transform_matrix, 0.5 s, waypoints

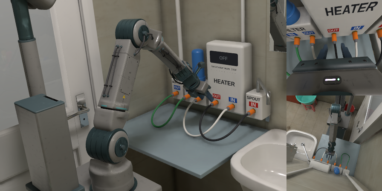R 683 87 975, 68 0 -74, 0 -100 -1, 44. Camera -555 -928 1558, 61 72 -33, 74 -67 -10
matrix: 0.737 -0.004 0.676 0.683 -0.010 -1.000 0.004 0.087 0.676 -0.010 -0.737 0.975; gripper: 0.044

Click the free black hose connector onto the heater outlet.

matrix: 0.739 -0.008 0.674 0.616 -0.011 -1.000 0.001 0.087 0.674 -0.008 -0.739 1.014
